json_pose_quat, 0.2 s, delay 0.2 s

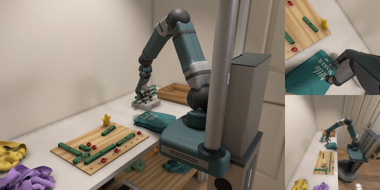R 466 -196 889, -52 -13 -84, 84 10 -53, 15, tips 15 25 124, 16 66 125, 6 43 73. Base. Camera -283 837 1371, 57 -75 -33, -80 -61 0
{"arm": {"position": [0.466, -0.196, 0.889], "rotation": [0.160, -0.630, -0.725, 0.228], "gripper": 0.015, "thumb": [0.015, 0.025, 0.124], "index": [0.016, 0.066, 0.125], "middle": [0.006, 0.043, 0.073]}, "base": [0.000, 0.000, 0.000]}

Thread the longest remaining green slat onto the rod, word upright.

{"arm": {"position": [0.452, -0.109, 0.873], "rotation": [0.209, -0.374, -0.852, 0.302], "index": [0.016, 0.067, 0.125], "middle": [0.006, 0.044, 0.073]}}
